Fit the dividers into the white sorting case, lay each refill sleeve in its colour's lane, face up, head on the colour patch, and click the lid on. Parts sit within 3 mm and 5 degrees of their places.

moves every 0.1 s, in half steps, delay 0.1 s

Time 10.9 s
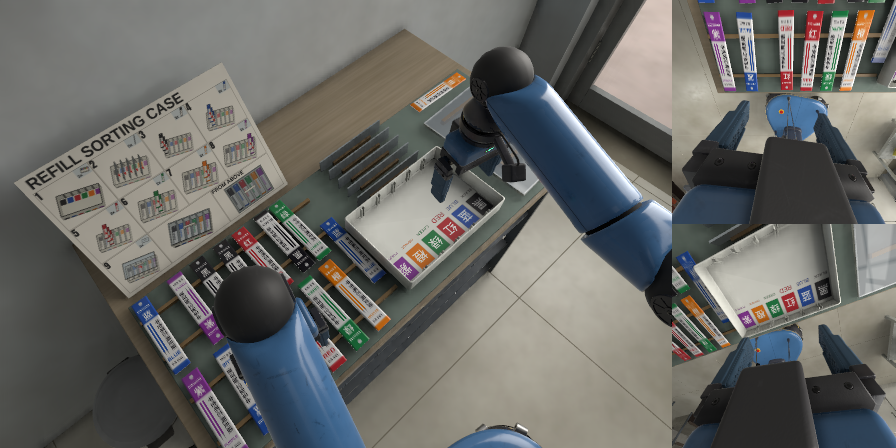C561 R548657354500600500586500550094e589608287 L476657281500600500587500550094e511621213

hold
B501498501
B505492505
B510485509
B514478514
B518471518
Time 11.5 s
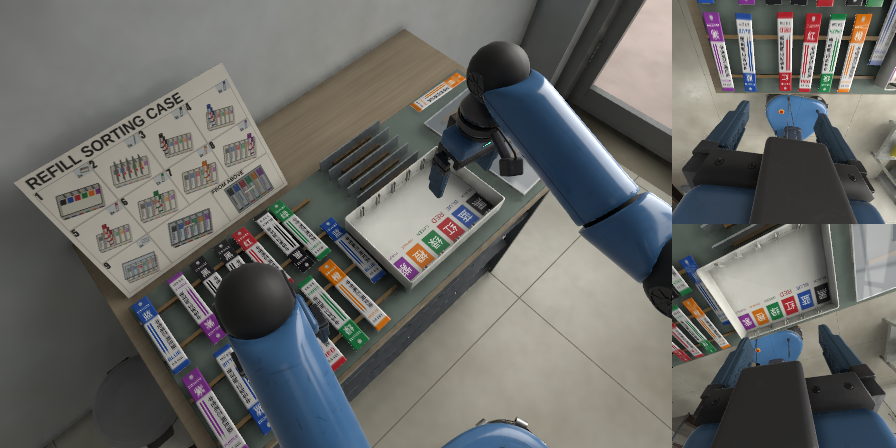C561 R546656360500600500585500553094e590608293 L477657285500600500585500553094e513621218

B523464521
B527459524
L501500503 B529456528
B531453530
B533451531
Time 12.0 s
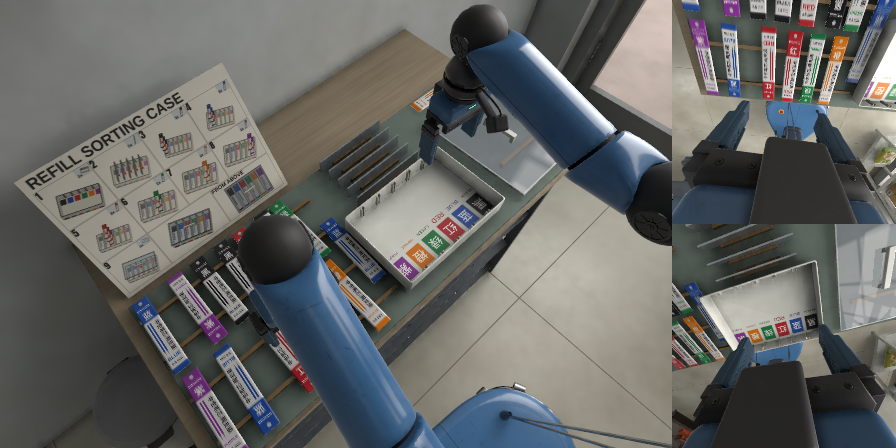C561 R543657380500600500580500561094e592608319 L480657299500600500580500561094e524621236

B534449532
B533449532
B533450531
B532452530
B529455528
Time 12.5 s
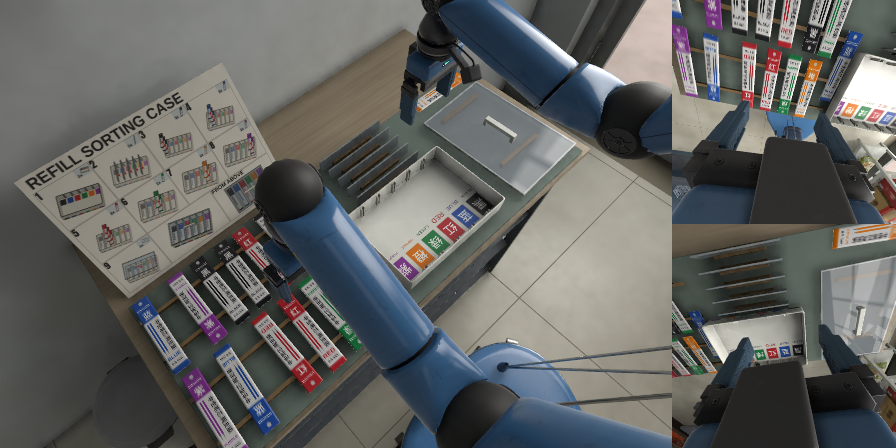C561 R535657405500600500572500570094e591608349 L483657317500600500572500570094e533621259

B526459525
B523465522
R500496496 B519471519
B515477515
B511483510
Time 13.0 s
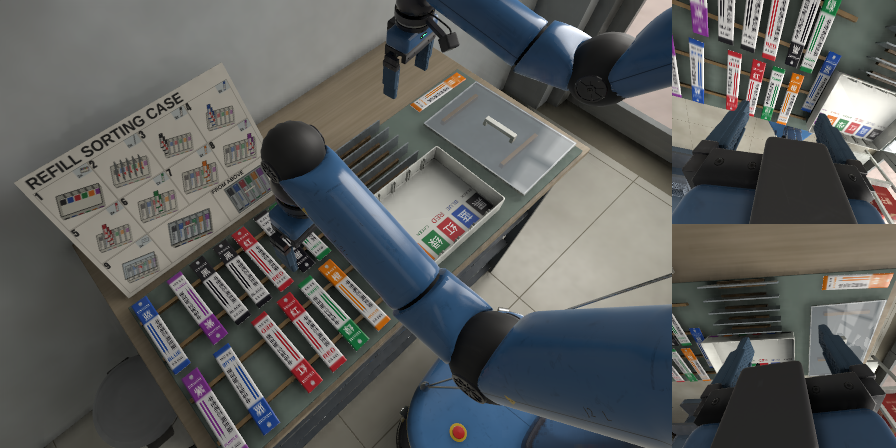C561 R527657421500600500565500576094e588608369 L483657329500600500566500576094e538621274

B506491505
hold
hold
hold
R501506498e500508500 L501506498e500508500
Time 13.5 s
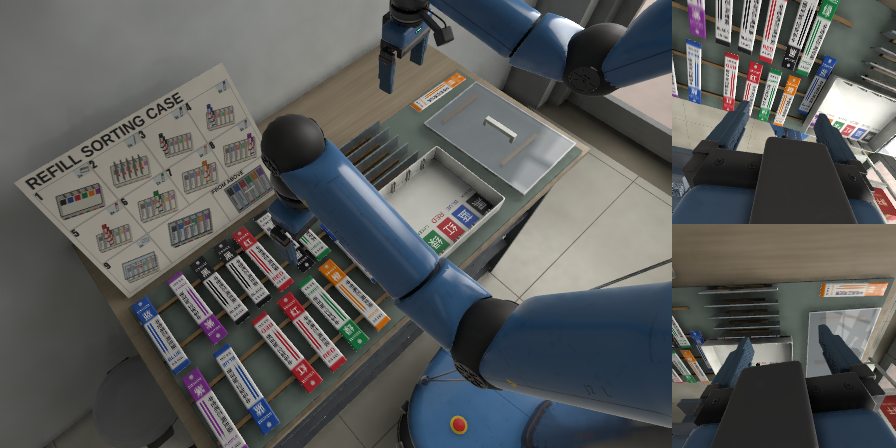C561 R526657422500600500565500576094e588608372 L482657329500600500565500576094e538621276

R501522503e500522500 L501522503e500522500
R500538504e500536500 L500538504e500536500
R499548502e500542500 L499548502e501542498
R498552499e500542500 L500552500e503542499
R499544497e500540500 L501544498e501540498
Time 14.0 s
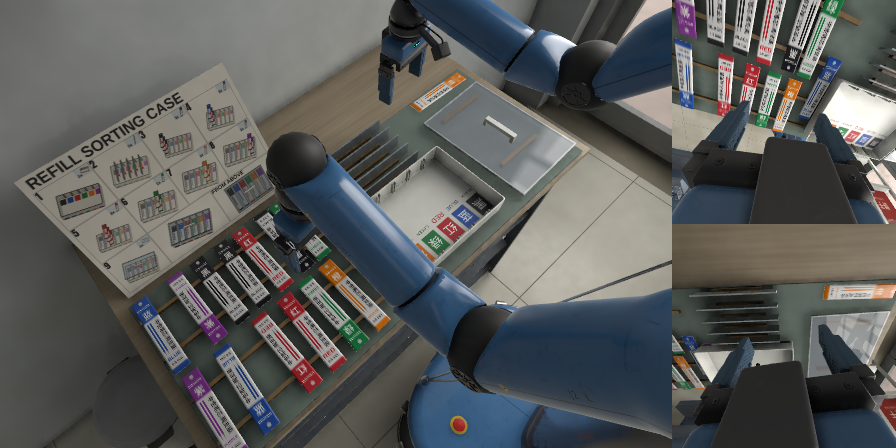C561 R526668422500600500565500576094e588617372 L482668330500600500565500576094e538630276

R501538498e500540500 L502538496e500540500
R503538499e500540500 L501538498e500540500
R502538501e500540500 L500538500e500540500
R499538502e500540500 L499538502e500540500
R500532500e499540502 L500532500e499540502
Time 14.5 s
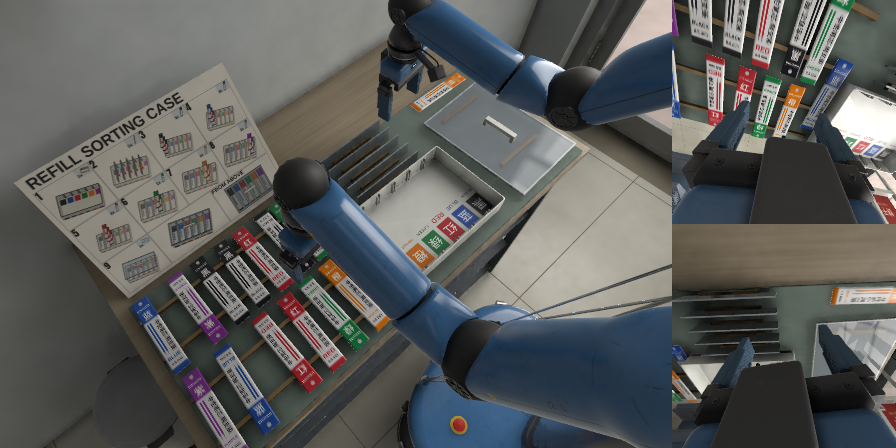C561 R527679422500600500565500576094e588628372 L482679329500600500565500576094e538641276

R501516498e499530502 L501516498e497530503
hold
R500498500 L500498500
hold
hold
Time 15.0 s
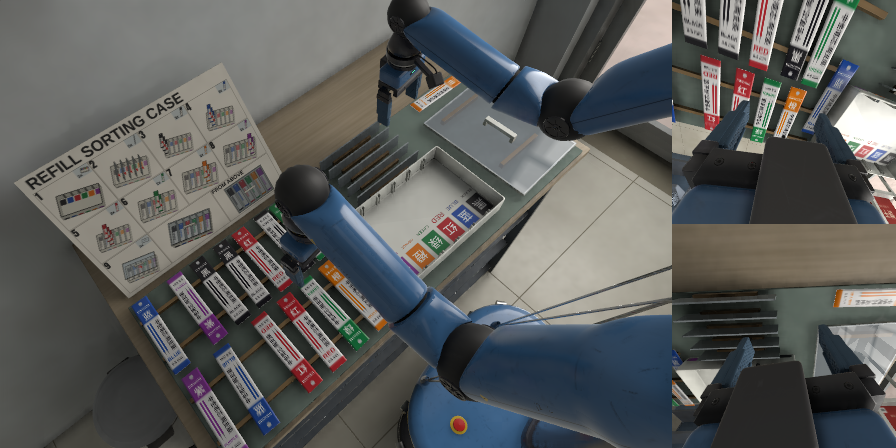C561 R526681422500600500565500576094e588632372 L483681329500600500565500576094e538645277

R501502498500498500460 L499502497500500500460
R501504492500488500460 L495504482500500500460
R503506484501474503460 L491506461500500500460
R505512469503452503460 L485508435
R505516459503434503460 L481510418500500500460
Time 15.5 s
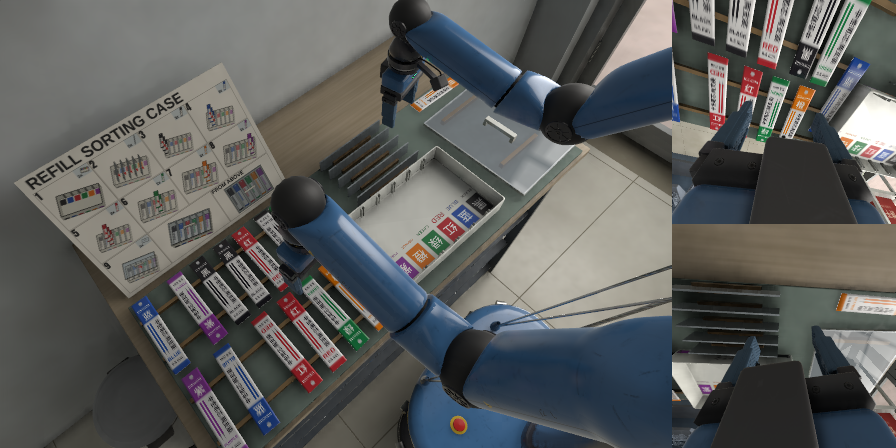C561 R527683418499600501547500588062e590635369 L480682321500600500565500576072e540646272

R505518452502424505460 L484510430500500500472
R507520449499418506500 L489508454
R509522449499416506500 L494504478
R506522450499416506500
R505520452498420506500
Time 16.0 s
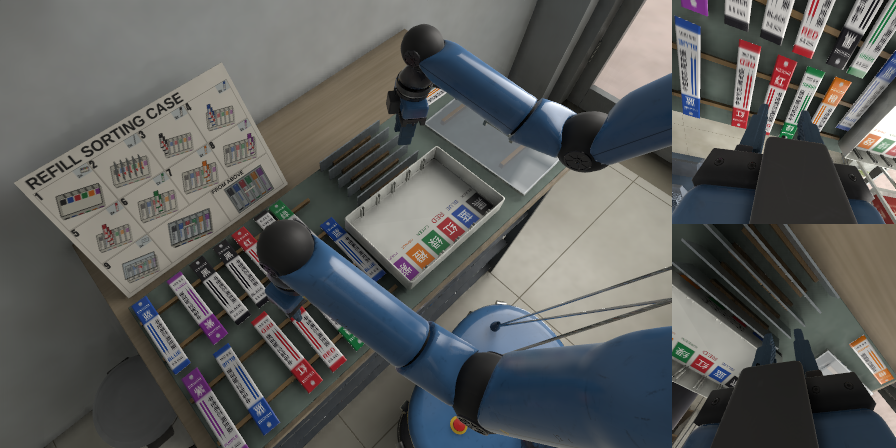C561 R529688404493600498472500596022e598641360 L478684310500600500565500576044e542648268

R506516455498430506500
R506512466498448504500
R502508479499468502500
R502504490498484499500
hold
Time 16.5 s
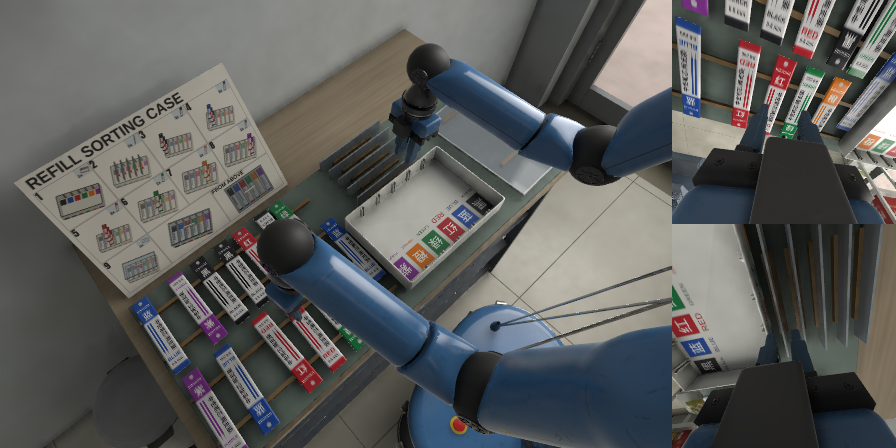C561 R530691396493599493434500575022e601643357 L478684310500600500565500576044e542648268

hold
hold
hold
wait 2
R489500491
R477498482
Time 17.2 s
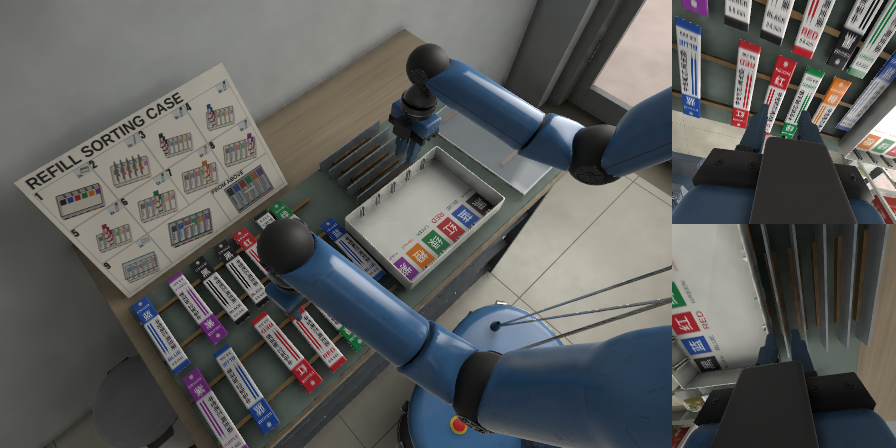C561 R529691396493599493434501575022e600643357 L478684310500600500565500576044e542648268

R465498470
R456500461
R461500468
R475498478499500502500
R488498488
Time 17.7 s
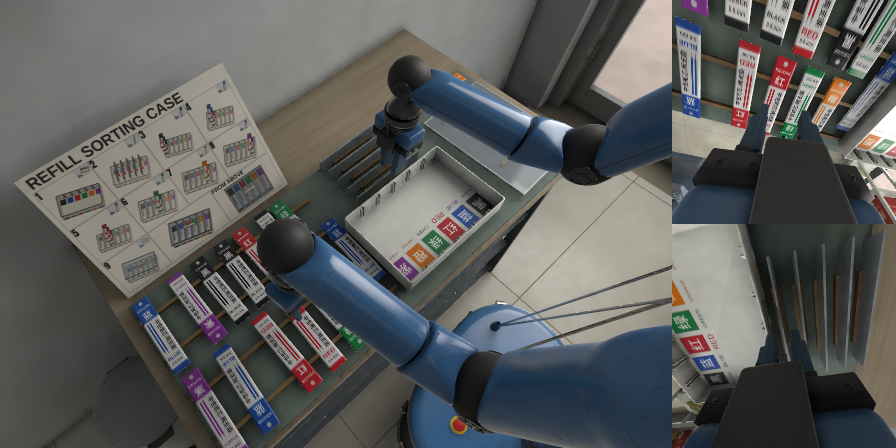C561 R520691388493600493434501575022e595641356 L477684310500600500565500576044e542648268

hold
hold
hold
hold
hold
hold
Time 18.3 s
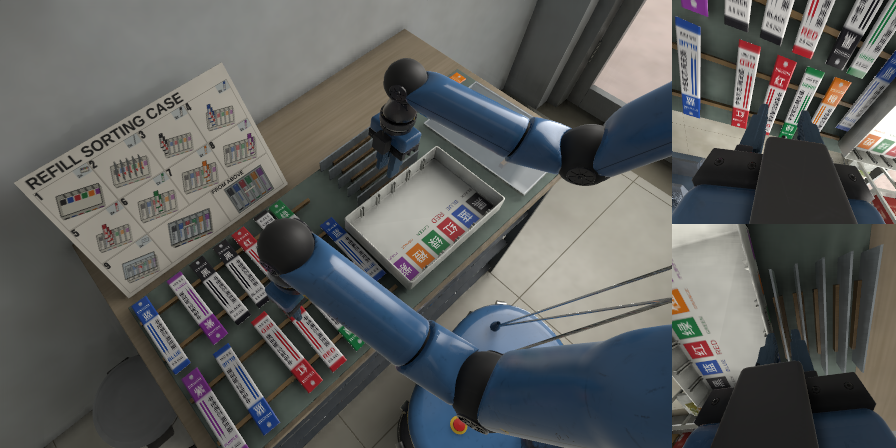C561 R519691387492599493434500575022e595641356 L477684310500600500565500576044e542648268

R492500492
R481500483
R468500473
R462498466
R469498471
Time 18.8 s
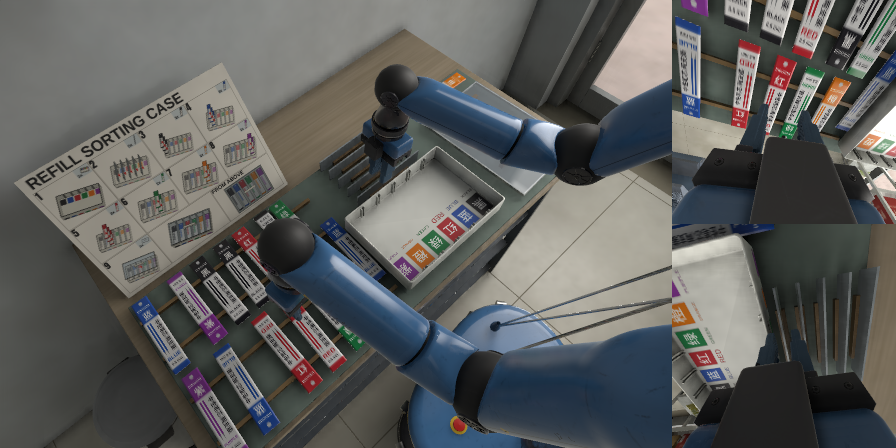C561 R513691382492599493434501575022e590639355 L478684310500600500565500576044e542648268

R477498482
R491500490
R499500497
hold
hold
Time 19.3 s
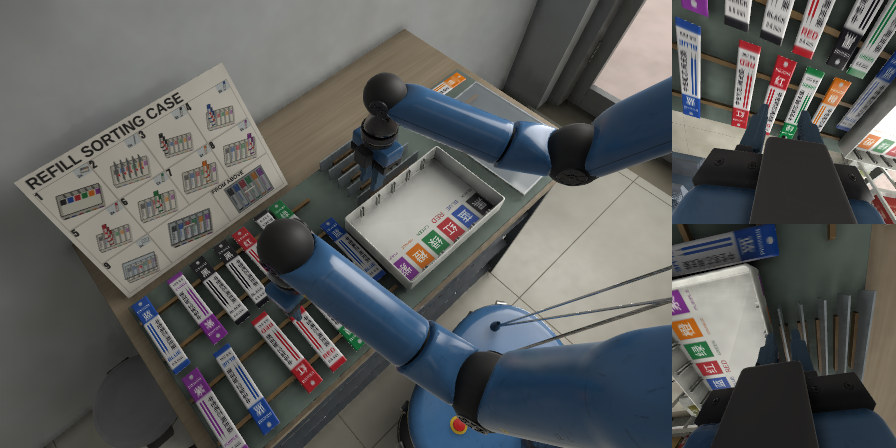C561 R510691379492599493434500575022e589638354 L478684310500600500565500576044e542648268

hold
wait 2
R517498507502508501500 L519504502501502503478
R539496517502518501500 L541508505503504503500
R566494528500532500500 L573514507505508504500
R590492539500542500500 L597520511506512507500
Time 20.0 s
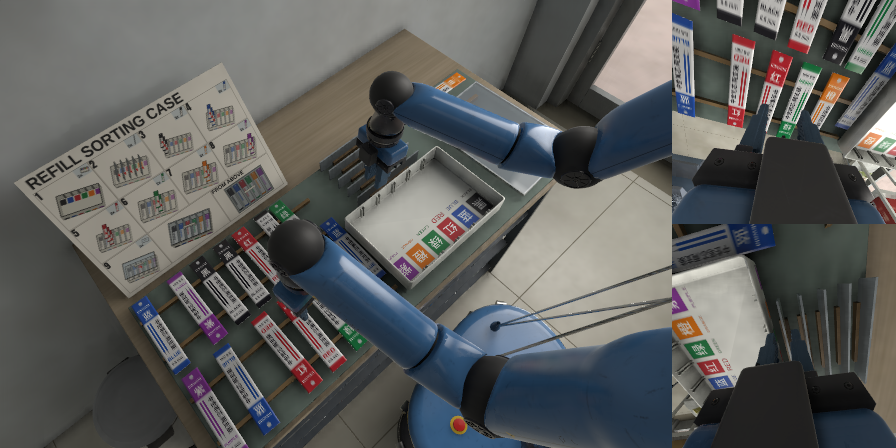C561 R515691382491599494442500582022e595642353 L483685311498600502567500574031e549649264

R607492546500550500500 L606524511506512507500
R614490549500554500500 L603522509507510505500
R616490550501556498500 L577516507507508505500
R615492552499556497500 L548510505506506502500
R613492551499556497500 L521506502
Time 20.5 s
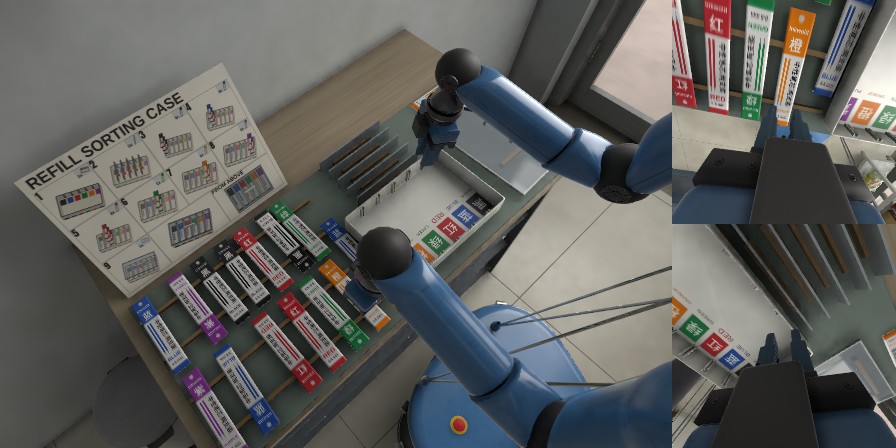C561 R546688395489599499488500599022e616649349 L509690313493599507574501568022e565650250

R615492552501556498500
R617492552501556498500
R617492552501554498500
R617492552501554498500
R616492550501556498500
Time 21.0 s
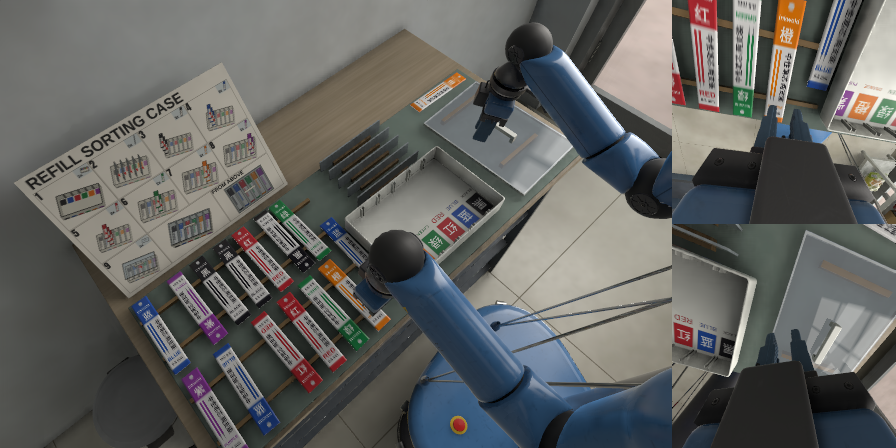C561 R578685409490599504540500592022e627650343 L510691313493599508574500567022e565650250

R608492547501552498500 L500500500
R597492544501546498500
R571494533501534498500
R545496522501522498500
R521498511
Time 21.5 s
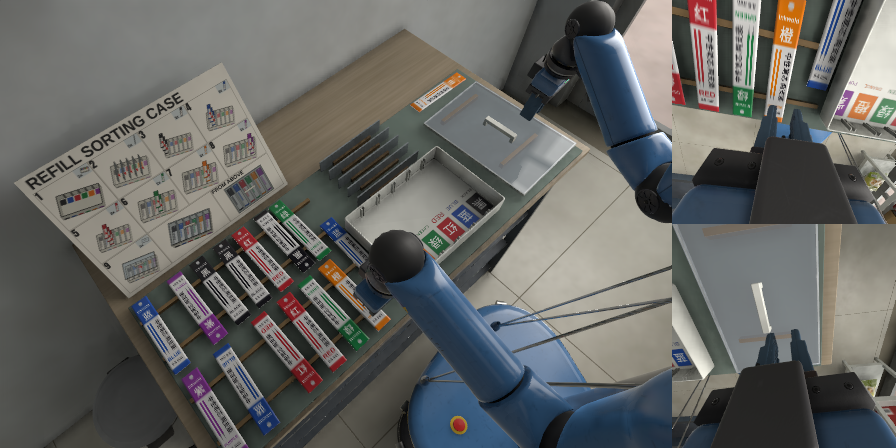C561 R603684420493599507574500567022e629650343 L510691313493599508574500567022e565650250

hold
hold
R500500500500500500500
hold
L495500507
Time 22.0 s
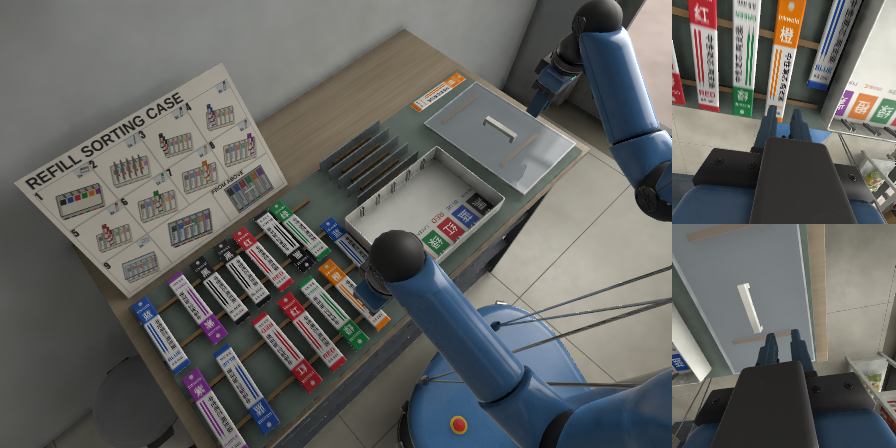C561 R604683421493599508575500566022e629650343 L510691313493599508574500567022e565650250

L487500516
L475500528
L463498541
L462498542
L473500532
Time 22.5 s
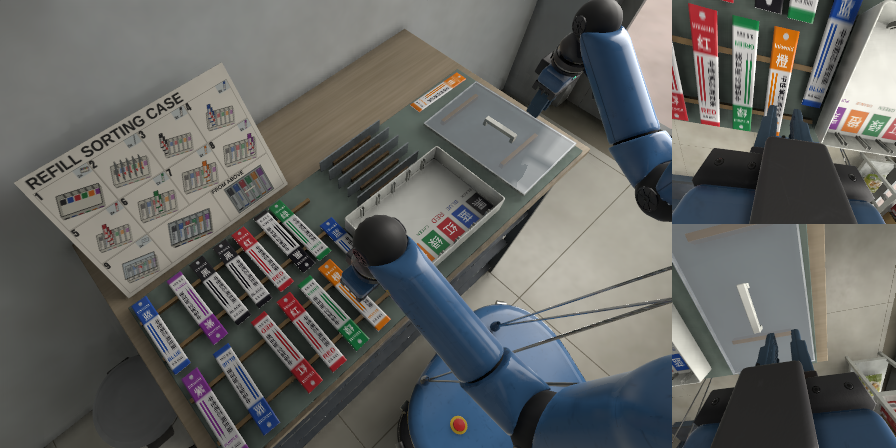C561 R604683421493599508575500566022e629650343 L503691322493599508574500567022e558650258

L486500518499500502500
L495498507
hold
hold
hold
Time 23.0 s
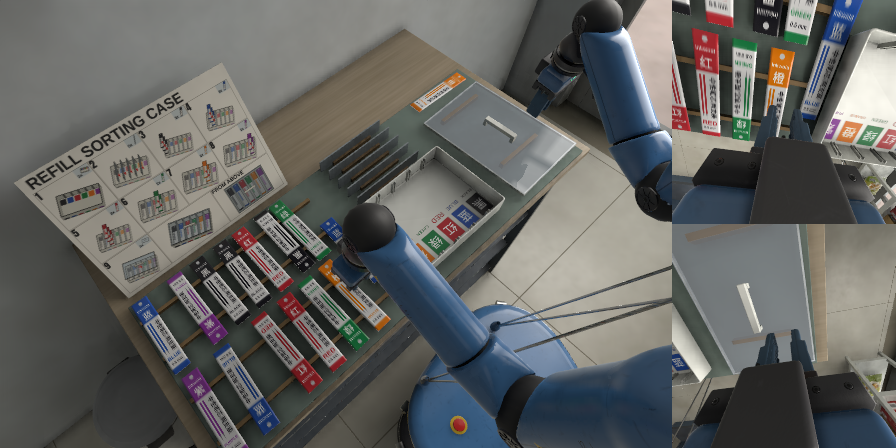C561 R604683421493599508575500566022e629650343 L501691324493599508574500567022e556650261

hold
hold
hold
R486500496500492500500 L486494492499500497500
R469502491500482500500 L469490482497500497500
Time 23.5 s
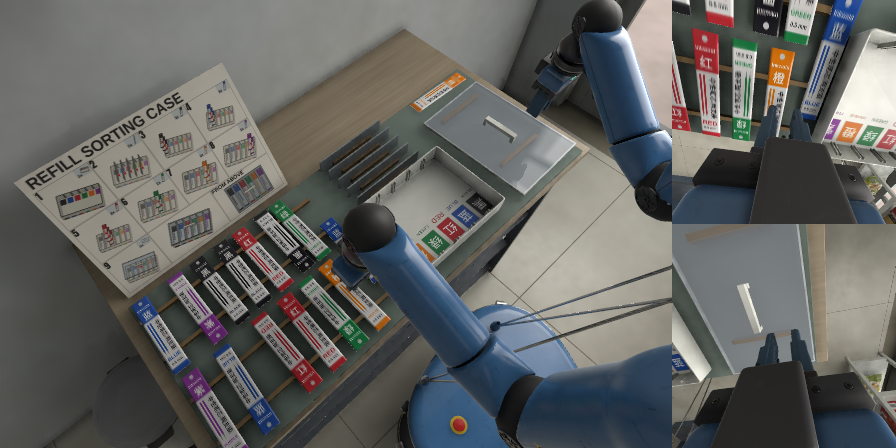C561 R603684420493599508574500567022e629650343 L500691323493600507574500567022e555650261

R444504483500468500500 L448484469495500496500
R423508476500454500500 L430478459493500495500
R405510468500442500500 L424476454492500494500
R391510464500436500500 L428476456492500494500
R387510464499434502500 L445482466495500496500
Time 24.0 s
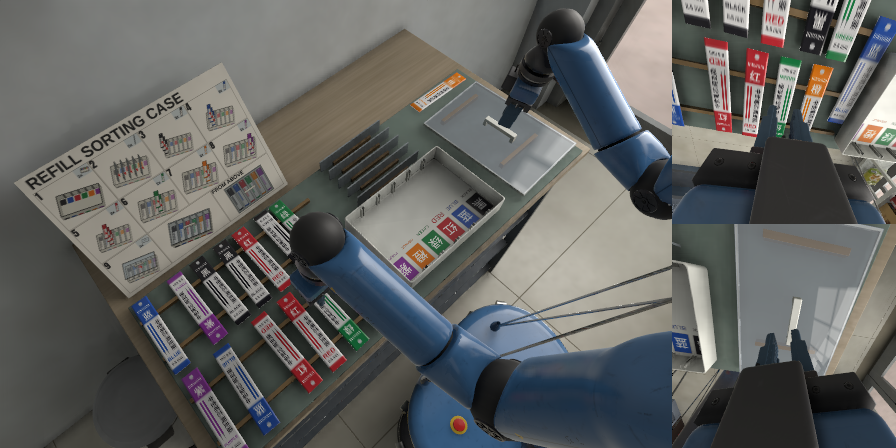C561 R581686413491600504536499593022e626650345 L482685313499600501574500567022e545648267

R388510463499432502500 L466488479497500497500
R388510463499432502500 L484494491
R390510463499432502500
R390510463499432502500
R390510463499432502500
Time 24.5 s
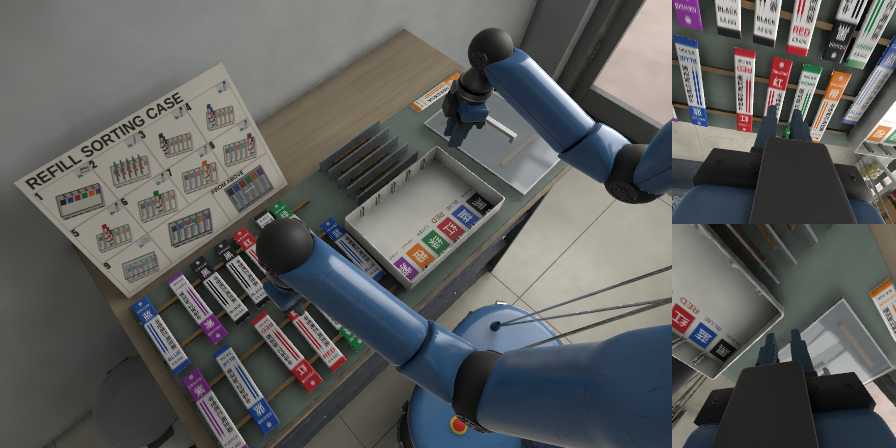C561 R550689403491600497472500596022e614648352 L477684310500600500574500567022e541648268

R401508468499440502500
R418506473499450502500
R441504481499464502500
R465502489499478502500 L501498498
R485500496501490503500
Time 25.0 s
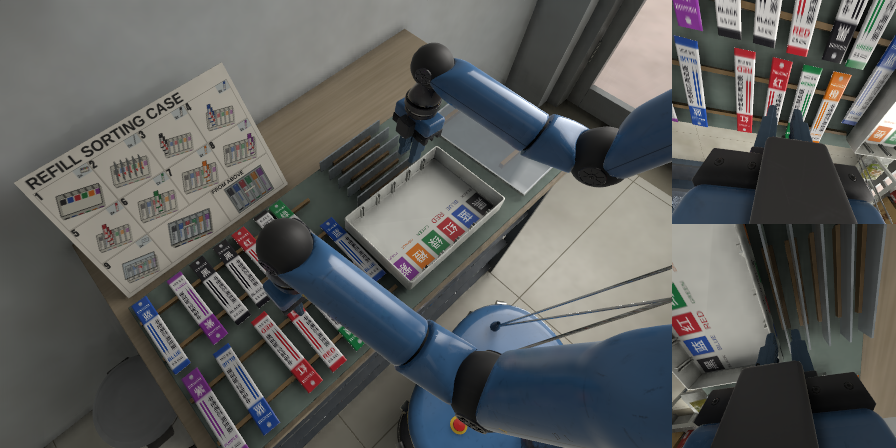C561 R530691396492599493435500576022e601643357 L477684310500600500574500567022e541648268

hold
R500498500500500500500
hold
hold
hold
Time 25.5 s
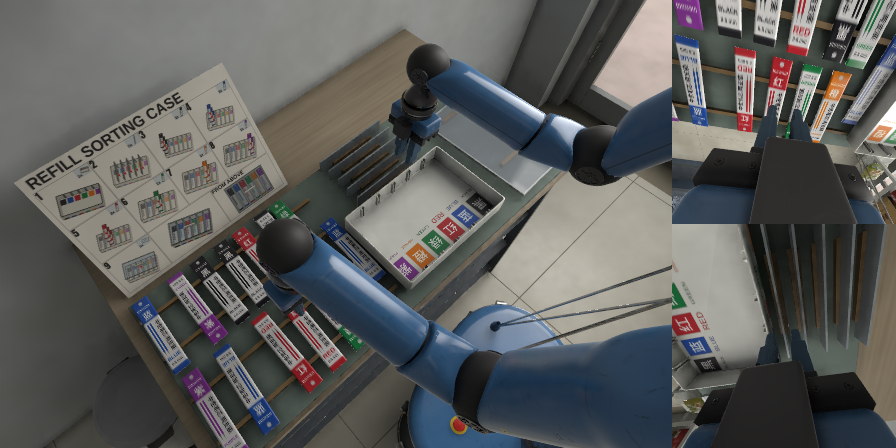C561 R530691396492599493435500576022e601643357 L477684310500600500574500567022e541648268

hold
R493516495
R489532491
R492536492
R497532497
R499520497
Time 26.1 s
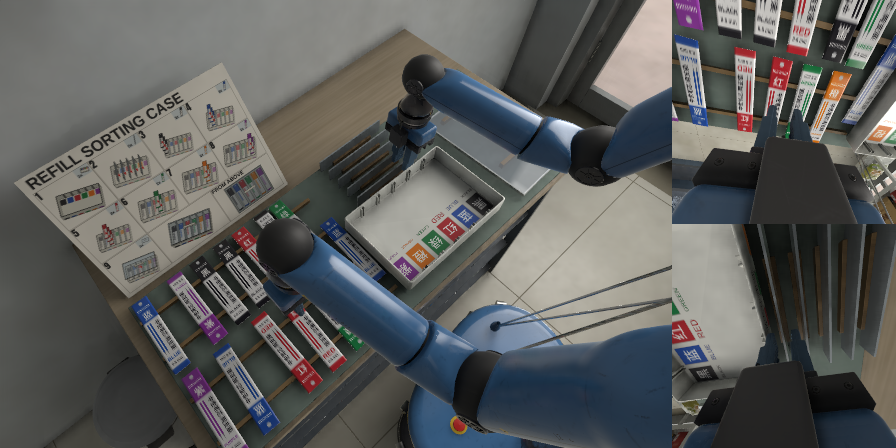C561 R528698395492599493435500576022e600643356 L477684310500600500574500567022e541648268

hold
hold
R502498501500500500478
hold
hold
